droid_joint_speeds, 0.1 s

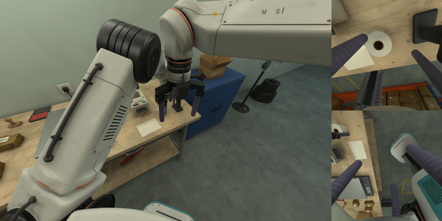R joints 136 15 80 99 101 105 -134, 428 75 345, 0 0 -100, 0 -100 0, 116. L joints 133 -12 -6 81 32 -62 57, 694 191 97, 0 0 -100, 70 -71 0, 116. Torso joints 769. Camera 135 24 631, 68 21 -70, 29 -96 0

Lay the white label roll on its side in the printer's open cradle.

[0.00, 0.00, 0.00, -0.01, 0.00, 0.01, -0.01, 0.00, -0.17, 0.26, 0.30, 0.03, -0.59, 0.32, 0.20, 0.03, -0.005]
